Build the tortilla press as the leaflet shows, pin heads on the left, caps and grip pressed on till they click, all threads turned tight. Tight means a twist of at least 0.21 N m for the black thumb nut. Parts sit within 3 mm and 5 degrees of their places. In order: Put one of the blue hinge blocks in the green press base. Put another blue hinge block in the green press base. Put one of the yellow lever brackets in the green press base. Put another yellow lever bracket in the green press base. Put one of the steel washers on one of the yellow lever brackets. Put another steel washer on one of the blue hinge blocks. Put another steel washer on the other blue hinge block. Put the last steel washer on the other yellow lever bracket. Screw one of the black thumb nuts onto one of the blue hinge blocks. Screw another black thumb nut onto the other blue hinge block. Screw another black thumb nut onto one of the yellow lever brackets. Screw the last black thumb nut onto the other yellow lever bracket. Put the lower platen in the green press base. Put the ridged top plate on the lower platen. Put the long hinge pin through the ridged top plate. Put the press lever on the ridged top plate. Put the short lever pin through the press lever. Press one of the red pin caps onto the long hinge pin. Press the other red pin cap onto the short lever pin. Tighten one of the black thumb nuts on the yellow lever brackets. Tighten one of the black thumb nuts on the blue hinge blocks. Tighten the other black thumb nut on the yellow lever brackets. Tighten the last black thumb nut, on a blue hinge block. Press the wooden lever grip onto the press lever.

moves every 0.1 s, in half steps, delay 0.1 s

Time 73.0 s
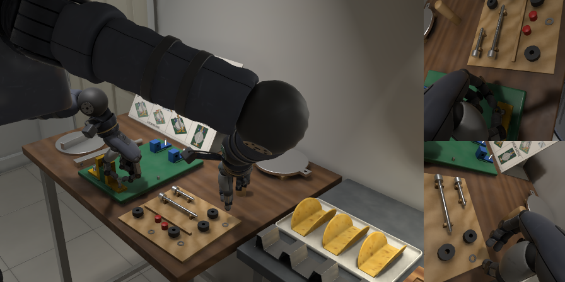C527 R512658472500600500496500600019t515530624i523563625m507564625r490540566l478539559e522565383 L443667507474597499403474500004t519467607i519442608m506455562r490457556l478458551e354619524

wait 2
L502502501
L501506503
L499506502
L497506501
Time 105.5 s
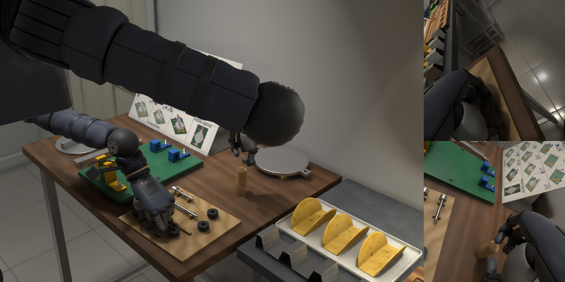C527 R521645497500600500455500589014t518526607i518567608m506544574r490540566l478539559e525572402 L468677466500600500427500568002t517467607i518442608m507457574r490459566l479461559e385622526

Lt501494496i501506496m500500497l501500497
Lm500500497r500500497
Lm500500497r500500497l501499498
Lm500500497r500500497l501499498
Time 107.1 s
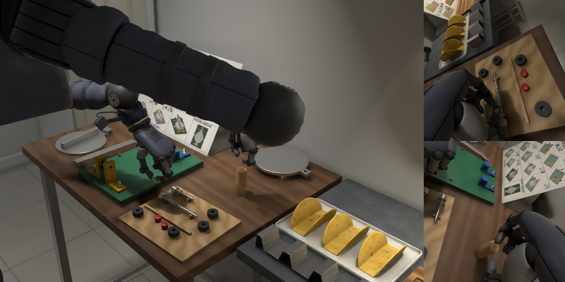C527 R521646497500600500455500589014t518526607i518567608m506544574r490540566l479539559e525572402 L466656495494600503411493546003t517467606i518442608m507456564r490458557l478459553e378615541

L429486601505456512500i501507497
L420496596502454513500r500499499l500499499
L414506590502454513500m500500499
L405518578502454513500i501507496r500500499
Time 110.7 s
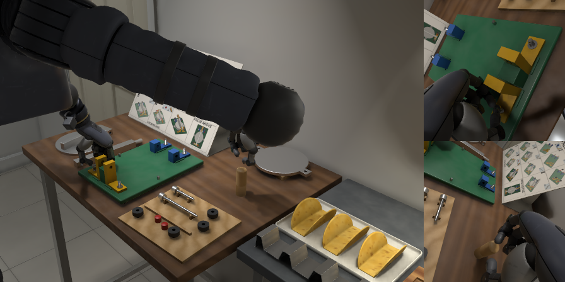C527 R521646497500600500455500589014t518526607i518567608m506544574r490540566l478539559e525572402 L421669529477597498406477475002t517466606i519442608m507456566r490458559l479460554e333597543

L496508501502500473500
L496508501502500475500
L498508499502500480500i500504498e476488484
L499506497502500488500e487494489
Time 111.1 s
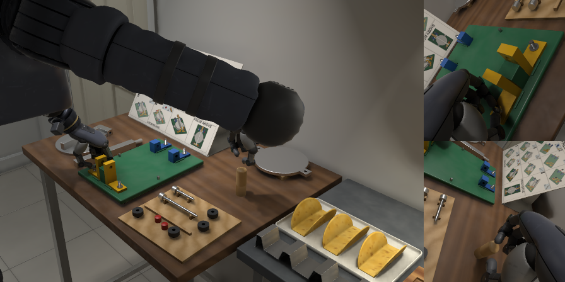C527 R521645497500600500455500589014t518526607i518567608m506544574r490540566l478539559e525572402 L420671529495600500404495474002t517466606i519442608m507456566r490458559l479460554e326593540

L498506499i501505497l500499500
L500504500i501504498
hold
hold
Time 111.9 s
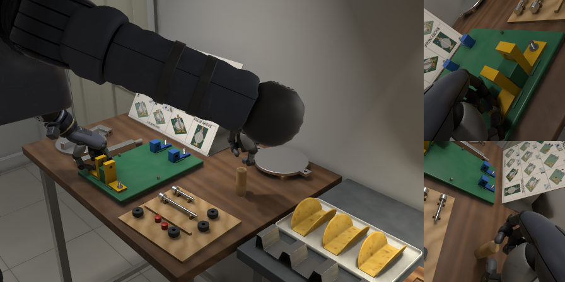C527 R521646497500600500455500589014t518526607i518567608m506544574r490540566l478539559e525572402 L421672529500600501403500474003t517467607i518442608m507456566r490458559l478459554e324593539

Lt500503500i500497500
Lt500505500i499493500m500500501r500500501l500500501
L500492500t500503500i499494500m500501504r500500502
L500464500m500500505l500500502
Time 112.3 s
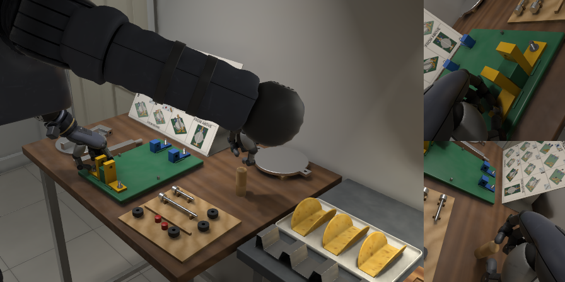C527 R521645497500600500455500589014t518526607i518567608m506544574r490540566l478539559e525572402 L421672529500600501403500474009t517471606i518437608m507456567r490458560l478459554e324593539

L500434500m499500505r500500502
L498430499m499500504r500500502l501502503
L499446497r500500502l501502503
L501470498r500500502l501501503
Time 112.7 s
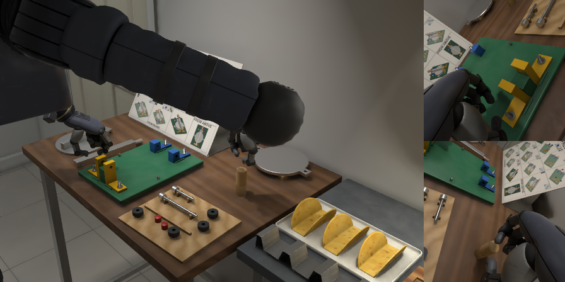C527 R521645497500600500455500589014t518526607i518567608m506544574r490540566l478539559e525572402 L420659529500600501403500474011t517471606i517434608m506457573r490458562l478460557e323587543

L500490500r500500502
hold
Lr500501501l500500501
Lr500501501
Lt501503504i499496505m500500504
Lt501513513i499485514m499496521
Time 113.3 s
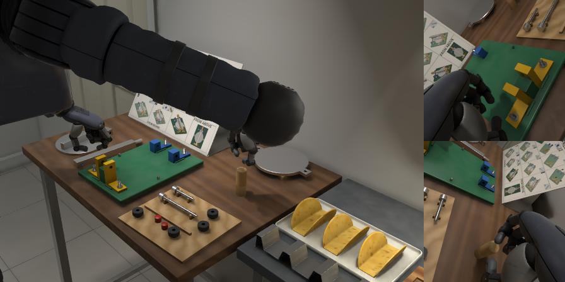C527 R521645497500600500455500589014t518526607i518567608m506544574r490540566l479539559e525572402 L421657528500600501403500474011t517471606i517434608m506457574r490459565l479461559e323586544

Lt501525518i501471517m499475543
Lt500533513i506466510m499451545r500500501
Lt498527504i503478502m501442529
Lt497516499i505490498m501462509
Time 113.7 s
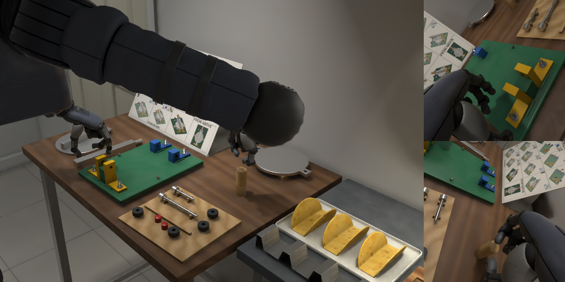C527 R521645497500600500455500589014t518526607i518567608m506544574r490540566l479539559e525572402 L421657528500600501403500474060t518495625i518405626m505436616r490459565l478461560e323586544

Lt497508498m501480501
Lm501493500
hold
Li501496499
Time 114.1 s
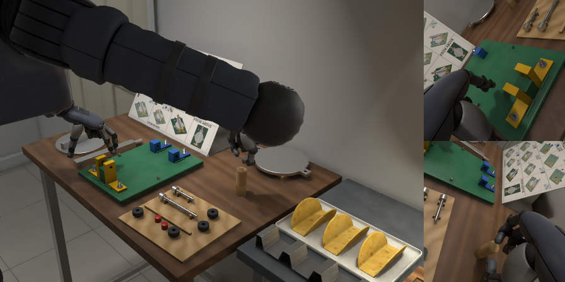C527 R521645497500600500455500589014t518526607i518567608m506544574r490540566l478539559e525572402 L421657528500600501403500474096t515512623i523398626m506394625r490459566l479461560e323586544

hold
Le489512475
Le480524445
Le477532427
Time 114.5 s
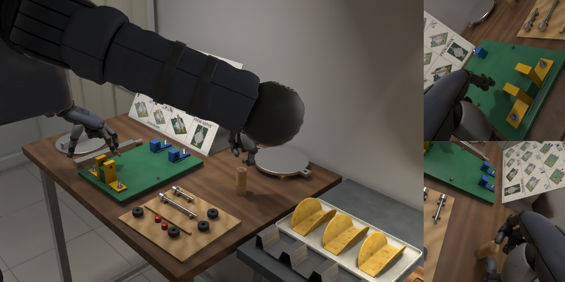C527 R521646497500600500455500589014t518526607i518567608m506544574r490540566l479539559e525572402 L421657529500600501403500474096t515512623i524394624m506394625r490459566l479461560e322587543

L500500500501500498500e482532420
L500500500e487534418
Le492534413
Le500534410
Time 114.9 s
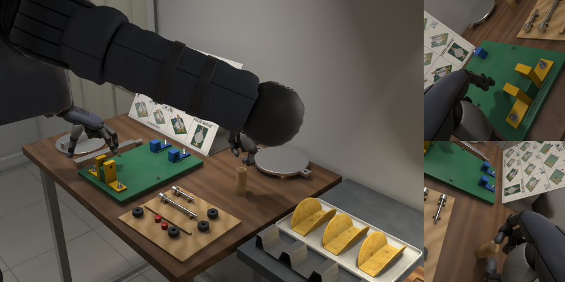C527 R521646497500600500455500589014t518526607i518567608m506544574r490540566l478539559e525572402 L421657529501600501403501474096t515512623i524394624m506394625r490459566l479461560e318593526

Le507532408
Le516532406
Le522532406
Le531530405
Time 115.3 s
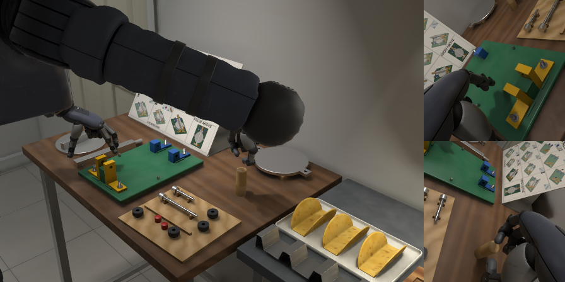C527 R521645497500600500455500589014t518526607i518567608m506544574r490540566l478539559e525572402 L421657529501600500403501474096t515512623i524394624m506394625r490459566l479461560e319600507

Le539528405
Le547524406
Le556522407
Le565518410
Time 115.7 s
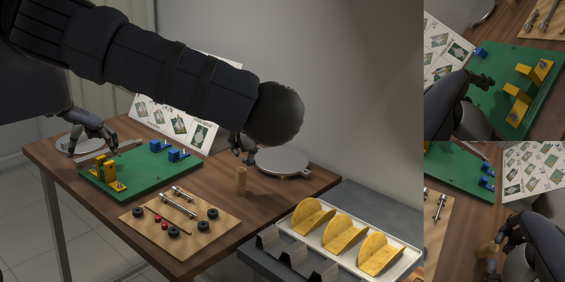C527 R521645497500600500455500589014t518526607i518567608m506544574r490540566l478539559e525572402 L421657528501600500403501474096t515512623i524394624m506394625r490459566l479461560e327606486

Le563514422
hold
hold
hold
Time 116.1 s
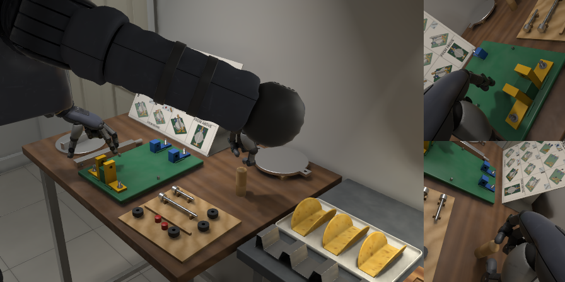C527 R521646497500600500455500589014t518526607i518567608m506544574r490540566l478539559e525572402 L421657528501600501403501474096t515512623i524394624m506394625r490459566l479461560e338609471

hold
hold
hold
hold
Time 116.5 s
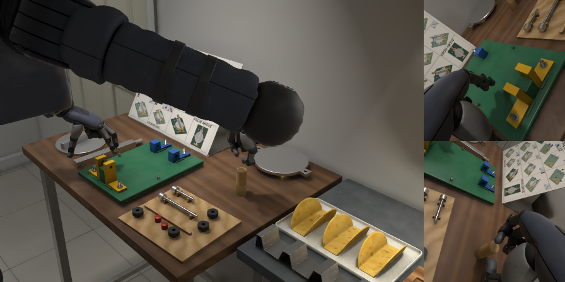C527 R521645497500600500455500589014t518526607i518567608m506544574r490540566l478539559e525572402 L421657529501600501403501474096t515512623i524394624m506394625r490459566l479461560e338609472

hold
hold
R500480500 L516480489500504500500t500489502i500509501m500506500e498504514
R500460500 L537460470500510500500t500483502i500514501m500512500e491510539
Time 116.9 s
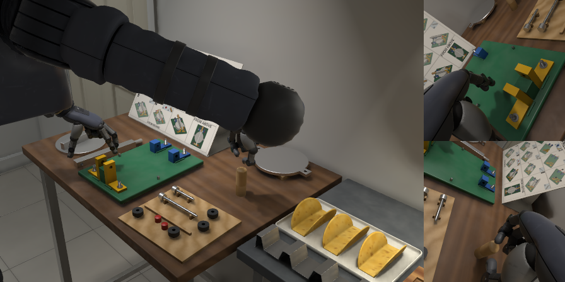C527 R521645497500600500455500589014t518526607i518567608m506544574r490540566l478539559e525572402 L421657528501600501403501474096t515512623i524394624m506394625r490459566l479461560e338609472

R502446501500504500500 L565458448500518500500t500485501i500514501m500512500e495522572
R500440500500508500500 L587468432500526500500t500490500i500511500m500512500e513536601
R500434500500512500500 L598478425500530500500t500491500i500511500m500512500e541544606
R502436501500516500500 L601488423498532499500t500488500i500511500m500512500e568544594
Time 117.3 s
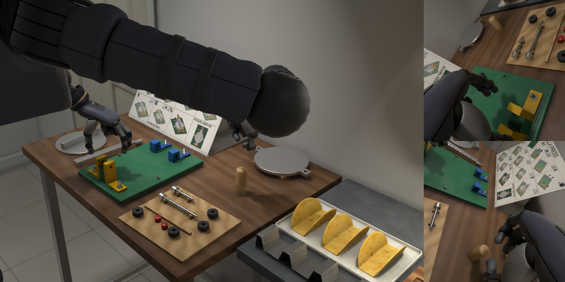C527 R521633497500600500458500591014t518526607i518567608m506544574r490540566l479539559e526568400 L436648516501600501401501490069t515495625i524412626m506409625r490459566l479461560e338614485

R502448501500516500500 L601496422498532499500t500488500i500511500m500512500e588542571
R500464500500514500500 L601500422498532499500t500490500i500510500m500512500e600536562
R500482500499508502500 L602502420498530499500t500497500i500505500m500505500e609528573
R500494500 L602508420498530499500t500498500i500504500m500505500e616516576
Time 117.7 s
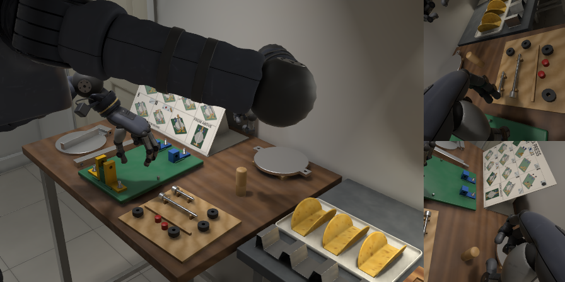C527 R521623497500600501468500595014t518526607i518567608m506544574r490540566l478539559e527562397 L458648500501600501401500513042t515482625i524425626m506424626r490459566l479461560e355623502

L601514422498532499500m500501499e623504574
L601518423498532499500t500494499i500505499m500504499r500500499l500500499e624496557
L598524425498530499500t500498500i500501500m500501500r500501500l501500500e618492519
L597530422498530499500
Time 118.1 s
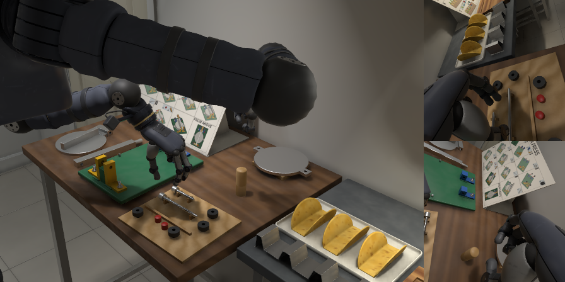C527 R521623497500600500469500595014t518526607i518567608m506544574r490540566l479539559e527562397 L479651483500600501406499535035t515479624i524429625m506427625r490459566l478461559e381624517

L589538428499530497500t500501500i500498500
L574544440497526497500
L548546461497518497500e554486496
L528542480e532488511
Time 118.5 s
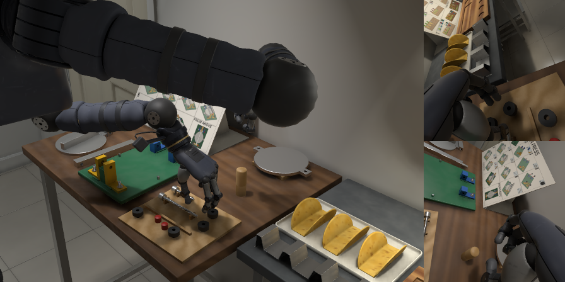C527 R521623497500600500469500595014t518526607i518567608m506544574r490540566l479539559e527562397 L496660470500600501415500553036t515479624i524428625m506427625r490460566l479461560e402622513

L511526493498504499500e516492509
Le505498504
hold
hold
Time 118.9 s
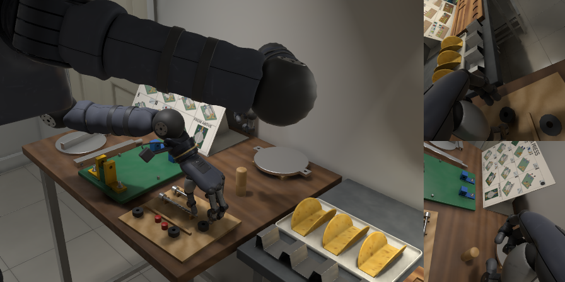C527 R521623497500600500469500595014t518526607i518567608m506544574r490540566l479539559e527562397 L498665468500600500417500555036t515479624i524428625m506427625r490460566l479461560e407620515

hold
hold
L500514500500498500500
L500530500
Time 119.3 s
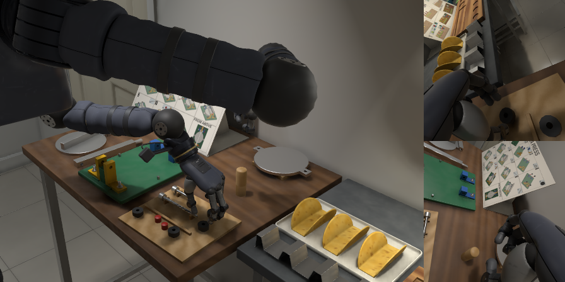C527 R521623497499600500469500595014t518526607i518567608m506544574r490540566l478539559e527562397 L498665468501600500416500555036t515479624i524428625m506427625r490460566l479461560e406620515

L499536497
L501532498
L501518498
L500506500498500499500
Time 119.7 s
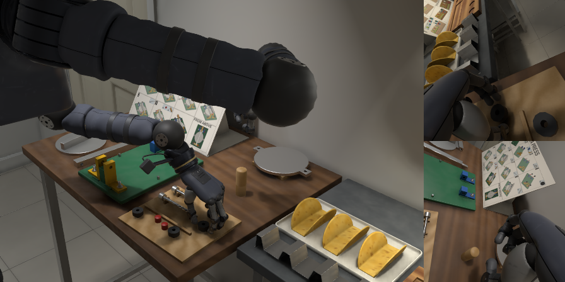C527 R521623497500600500469500595014t518526607i518567608m506544574r490540566l479539559e527562397 L498672468500600500416500554036t515479624i524428625m506427625r490460566l479461560e406620514

hold
hold
Lt500495500i500503500m500504500
Li500504500m500505500
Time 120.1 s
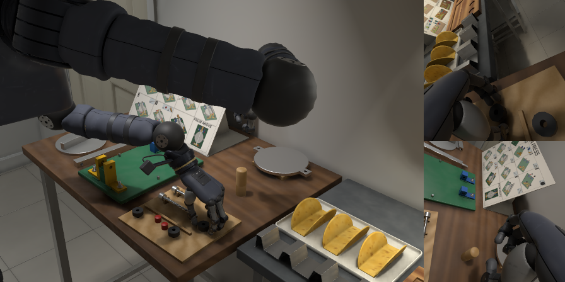C527 R521623497500600500469500595014t518526607i518567608m506544574r490540566l479539559e527562397 L498672468500600499416501554036t515479624i524428625m506427625r490460566l479461560e406620514

Lt500495500i500504500m500505500
Lt500495500i500504500m500505500
Lt500496500i500504500m500505500
Lt500496500i500504500m500505500
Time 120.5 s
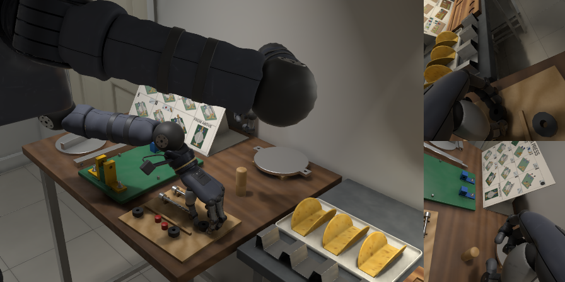C527 R521623497499600500469500595014t518526607i518567608m506544574r490540566l479539559e527562397 L498672468500600499416501554024t515473624i524433625m506434625r490460566l479461560e406620514

Lt500501500i500504500m500501500
Lt500499499i499500500m500501499
Lt500494498i500501499m500503498r500499499l500500499
Lt501488497i499502499m500505498r500500497l500500497
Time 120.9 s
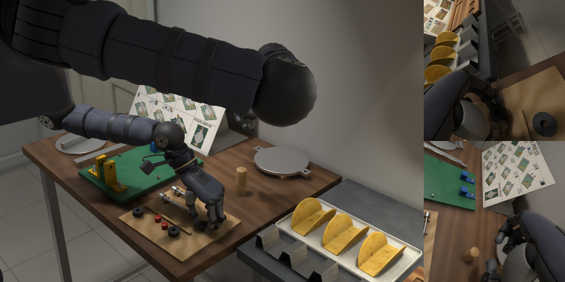C527 R521623497499600500469500595014t518526607i518567608m506544574r490540566l479539559e527562397 L498672468500600499416501554023t515473624i523435625m506435625r490460566l479461560e406620514

L499496502t501490498i500503499m500504499
L498476512r500500497
L495454528i500504499r500500497l501500498
L488446557m500505498r500500497l501499498
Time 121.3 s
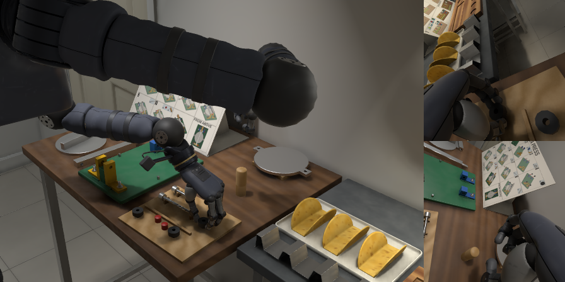C527 R521623497499600500469500595014t518526607i518567608m506544574r490540566l479539559e527562397 L498669469501600499416501554021t515471624i524434625m506435625r490460563l479461557e406620515

L483452585500502500500r500500497l501499498
L481462603t500491498i499505499m500506498r500500497l500500498
L480472607500502500500t501490498l500500498
L477480608499502502500t501489497i499505499r500499497l500500498
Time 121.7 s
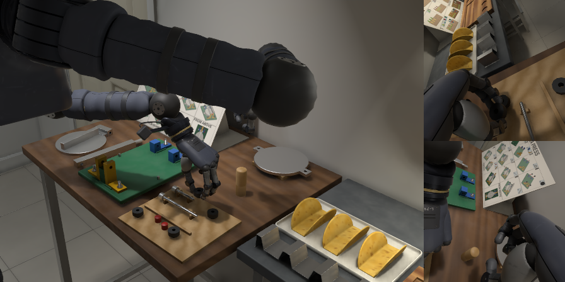C527 R521623497499600500469500595014t518526607i518567608m506544574r490540566l479539559e527562397 L494659488501600500417501555020t515471624i524435625m507436625r490460559l479460554e401618527

L479482609499504502500l500499498
L479486609m499506498
L481490610500502500500
L479494609500502500500r499499499l500499499
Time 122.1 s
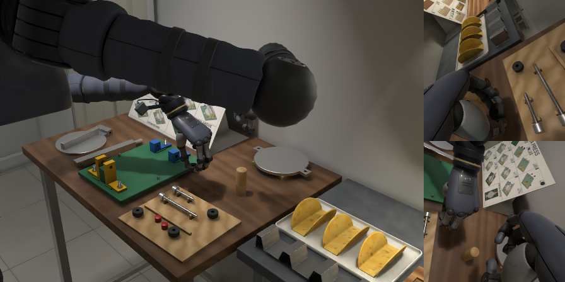C527 R521623497499600500469500595014t518526607i518567608m506544574r490540566l479539559e527562397 L490656511500600499418501557020t515470624i524435625m506436625r490459557l479459552e395614541

L479496609
L479502609502502501500
L479506609r500498499
L480510599500502500500
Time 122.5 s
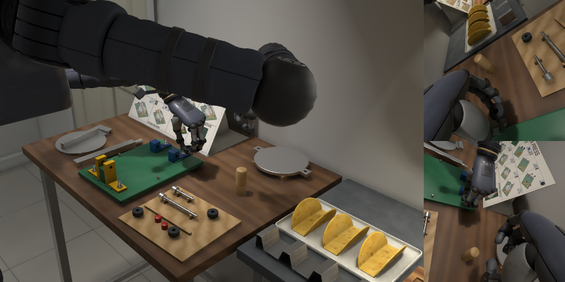C527 R521623497500600500469500595014t518526607i518567608m506544574r490540566l479539559e527562397 L486656535501600500419501558020t515470624i524435625m506436625r490459556l478458551e389608551

L483516585
L488520563500502500500
L493522542
L496516518
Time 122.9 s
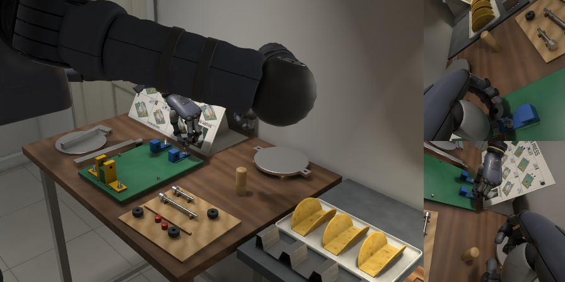C527 R521623497500600500469500595014t518526607i518567608m506544574r490540566l479539559e527562397 L482659552501600499419501559020t515470624i524435625m506436625r490457556l478458551e387604556

L499506504
hold
hold
hold
L500506500499500502500
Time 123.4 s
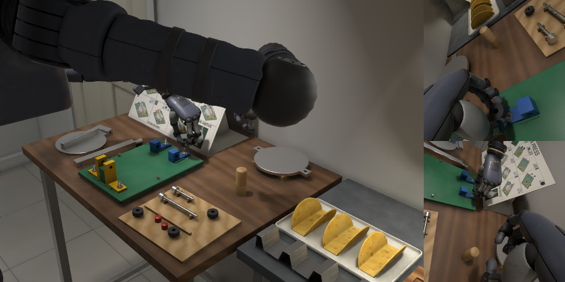C527 R521623497500600500469500595014t518526607i518567608m506544574r490540566l479539559e527562397 L482661553501600500419501559020t515470624i524435625m506436625r490457556l478458551e387604556

L500510500
L500510500497500501500
L498510499
L498512499t500490497i499506498
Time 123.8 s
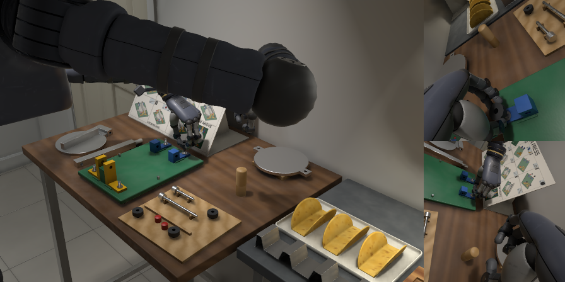C527 R521623497499600500469500595014t518526607i518567608m506544574r490540566l479539559e527562397 L482662553500600498419501559020t515470624i524435625m506436625r490457556l478458551e388604556

L500512500
L500512500
L500510500t500492498i499504499m500504498
L500510500t500493499m501503499
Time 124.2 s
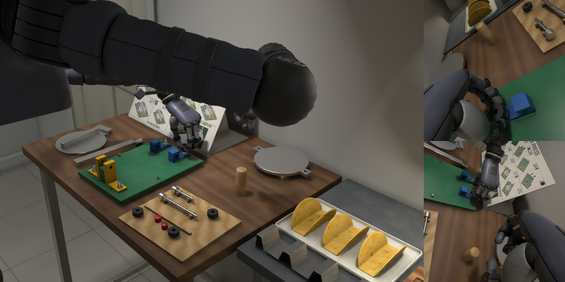C527 R521623497500600500469500595014t518526607i518567608m506544574r490540566l479539559e527562397 L482665553500600498419501559020t515471624i524435625m506436625r490457556l478458551e388605555

L500508500
Lr500500501
Lt501491498m500504499
Lt501490497
Lt501489497i499505499m499505498
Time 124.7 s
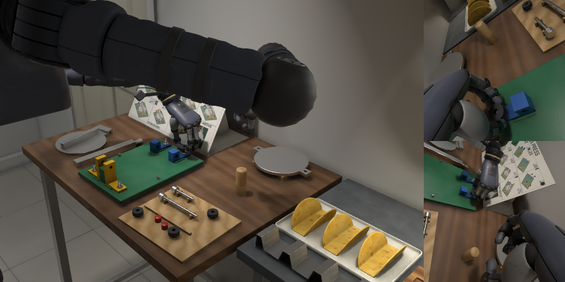C527 R521623497500600500469500595014t518526607i518567608m506544574r490540566l479539559e527562397 L482666553500600498419501559020t515471624i524435625m507436625r490457556l478458551e389605554

L499504502t500494498i500503499m500502499
L499504504t500501500i500501500m501500500
L502500513502502501500t500502500i500498500m501498500
L505496529t500502500m500498500
L494496519502502501500
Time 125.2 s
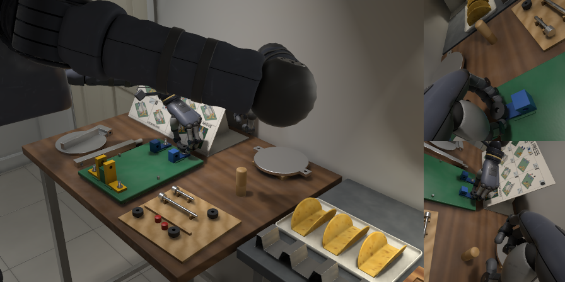C527 R521623497500600500469500595014t518526607i518567608m506544574r490540566l479539559e527562397 L482666554500600499420500560024t515472624i524432625m507435625r490457556l478458551e389605555

L473496481
L472498457502500501500i499505499
L495500456i499506499
L521500486m500505499
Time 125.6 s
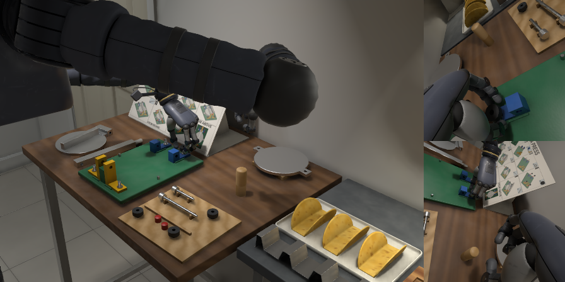C527 R522623497499600500469500595014t518526607i518567608m506544574r490540566l478539559e527562397 L480665551499600500420500560026t515473624i524433625m506431626r490457556l478458551e386606555

L543500529t500501500i500501500m500502499r500501502l500501501
L532500550m500499500r500500503l500501504
L504500546m500499500r500501502
L474502510t497496500r500500502l501501502
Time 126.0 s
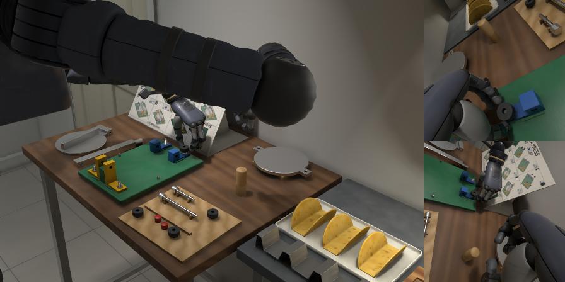C527 R521623497500600500468500595014t518526607i518567608m506544574r490540566l479539559e527562397 L485665556499600500420499560027t516476624i523434625m507433625r490458559l478459553e393605554

L455498471t499498500i500499500r500500502l501501503
L464498448t500499500r500500502
L493500456i500505499r500500502
L523502487
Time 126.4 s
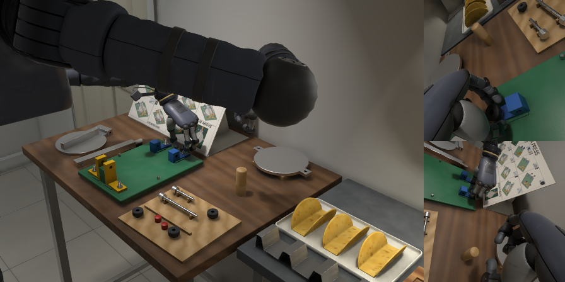C527 R521623497499600500469500595014t518526607i518567608m506544574r490540566l479539559e527562397 L480665551500600500420500560027t514473624i523433625m506430626r490458561l479460556e386606555

L544502531r500500502l500500501
L534500551l500500502
L505500544
L472502510r500501501
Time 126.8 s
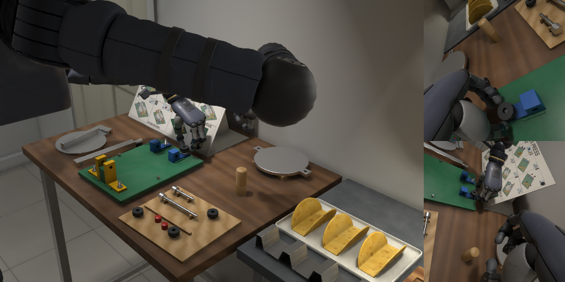C527 R521623497500600500469500595014t518526607i518567608m506544574r490540566l479539559e527562397 L485665556499600500420500560026t515475624i524434625m506433625r490458563l479461558e393605554

L453498470r500501501
L464498448i500502500
L493500456r500501501
L525502487500500500500
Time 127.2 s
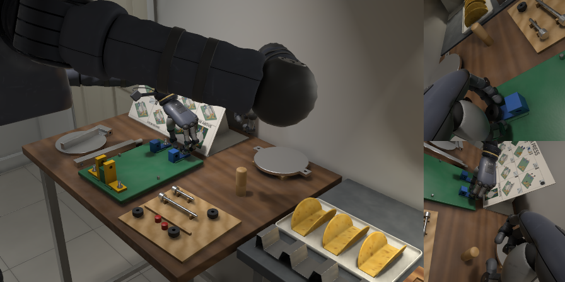C527 R521623497499600500469500595014t518526607i518567608m506544574r490540566l478539559e527562397 L479665551500600500420500560027t515474624i523433625m506430626r490459564l479461559e386606554

L545500529r500501501
L533500548r500500501l500500501
L505500544
L474502510
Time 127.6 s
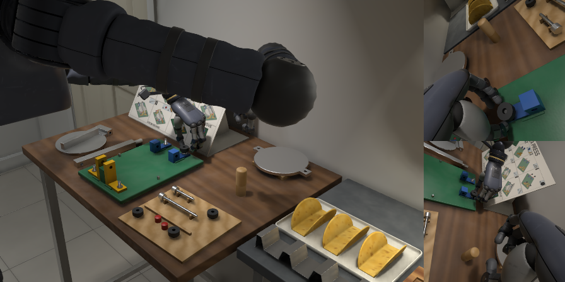C527 R521623497500600500469500595014t518526607i518567608m506544574r490540566l479539559e527562397 L485666556500600500420500560027t515475624i523433625m506433625r490460565l478461559e392605554

L455500471
L464500448
L493500456
L523500487
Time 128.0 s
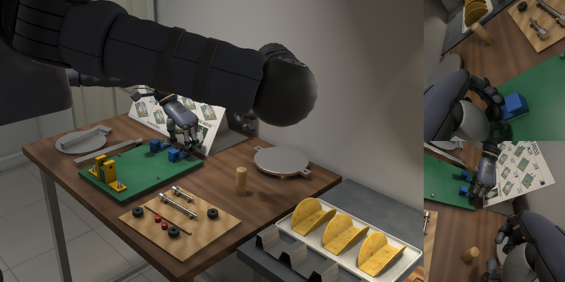C527 R521623497499600500469500595014t518526607i518567608m506544574r490540566l479539559e527562397 L479666550500600500420500560027t515474624i523433625m506430626r490459566l478461560e386606554

L544500531
L532502550
L505500544
L474500510
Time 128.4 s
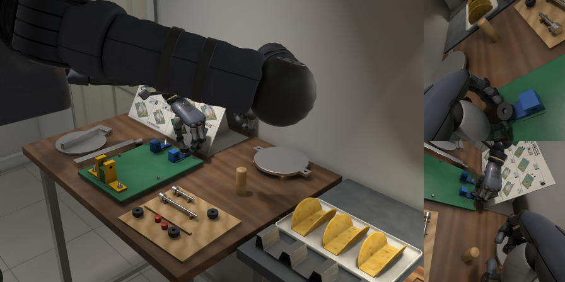C527 R521623497500600500469500595014t518526607i518567608m506544574r490540566l478539559e527562397 L485666556500600500420500560027t515475624i523433625m506433625r490459566l478461560e393605554

L455498471
L464500448
L493502456
L523502487
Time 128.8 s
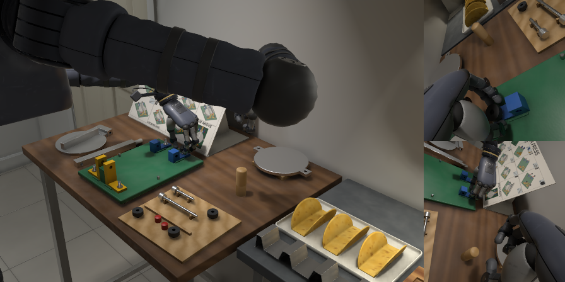C527 R521623497499600500469500595014t518526607i518567608m506544574r490540566l479539559e527562397 L479666551500600500420500560027t515474624i523433625m506430626r490459566l478461560e386606554

L545500529
L533502548
L505500544
L474500510t498496499
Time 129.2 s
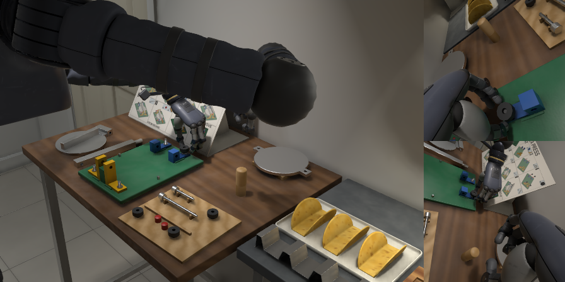C527 R521623497500600500469500595014t518526607i518567608m506544574r490540566l479539559e527562397 L485666556500600500420500560027t515475624i523433625m506433625r490459566l478461560e393605554

L455498471t500499500
L464500448
L493502456
L523502487
